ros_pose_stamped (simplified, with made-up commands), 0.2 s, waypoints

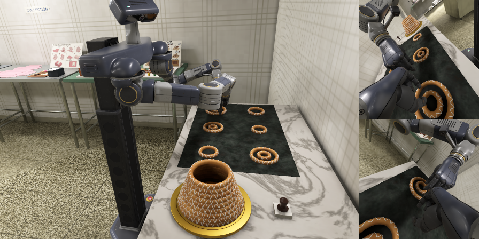R 395 246 58, 0 -1 -100, -22 97 -1, 14, tips 15 26 124, 15 67 126, 7 43 74, -10 40 66, -22 39 59. L 369 359 58, 0 -1 -100, -23 97 -1, 13, tips 15 -27 124, 15 -66 126, 6 -44 74, -10 -41 66, -22 -40 58. Base. Camera 461 -1017 617, -21 88 -43, 98 21 -5
right_pose: {position: {x: 0.3948, y: 0.2459, z: 0.0579}, orientation: {x: 0.113, y: -0.994, z: 0.003, w: 0.001}}
right_gripper: {position: 0.0138}
right_thumb: {thumb_x: 0.0149, thumb_y: 0.0265, thumb_z: 0.1243}
right_index: {index_x: 0.0151, index_y: 0.0672, index_z: 0.1257}
right_middle: {middle_x: 0.0067, middle_y: 0.0433, middle_z: 0.0740}
right_ring: {ring_x: -0.0099, ring_y: 0.0398, ring_z: 0.0659}
right_little: {little_x: -0.0216, little_y: 0.0391, little_z: 0.0593}
left_pose: {position: {x: 0.3695, y: 0.3593, z: 0.0585}, orientation: {x: 0.115, y: -0.993, z: 0.004, w: 0.000}}
left_gripper: {position: 0.0132}
left_thumb: {thumb_x: 0.0152, thumb_y: -0.0268, thumb_z: 0.1243}
left_index: {index_x: 0.0149, index_y: -0.0663, index_z: 0.1257}
left_middle: {middle_x: 0.0064, middle_y: -0.0438, middle_z: 0.0740}
left_ring: {ring_x: -0.0101, ring_y: -0.0409, ring_z: 0.0655}
left_little: {little_x: -0.0219, little_y: -0.0403, little_z: 0.0581}
base: {forward: 0.0000, left: 0.0000, turn_left: 0.000}

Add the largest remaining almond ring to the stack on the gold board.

right_pose: {position: {x: 0.3880, y: 0.2903, z: 0.0499}, orientation: {x: 0.130, y: -0.991, z: -0.001, w: 0.002}}
right_gripper: {position: 0.0137}
right_thumb: {thumb_x: 0.0148, thumb_y: 0.0261, thumb_z: 0.1242}
right_index: {index_x: 0.0149, index_y: 0.0674, index_z: 0.1257}
right_middle: {middle_x: 0.0067, middle_y: 0.0433, middle_z: 0.0735}
right_ring: {ring_x: -0.0099, ring_y: 0.0399, ring_z: 0.0661}
right_little: {little_x: -0.0214, little_y: 0.0393, little_z: 0.0587}
left_pose: {position: {x: 0.3580, y: 0.4027, z: 0.0504}, orientation: {x: 0.130, y: -0.991, z: 0.000, w: 0.000}}
left_gripper: {position: 0.0135}
left_thumb: {thumb_x: 0.0151, thumb_y: -0.0267, thumb_z: 0.1243}
left_index: {index_x: 0.0148, index_y: -0.0665, index_z: 0.1257}
left_middle: {middle_x: 0.0063, middle_y: -0.0437, middle_z: 0.0733}
left_ring: {ring_x: -0.0102, ring_y: -0.0400, ring_z: 0.0659}
left_little: {little_x: -0.0218, little_y: -0.0393, little_z: 0.0589}
base: {forward: 0.0000, left: 0.0001, turn_left: 0.000}
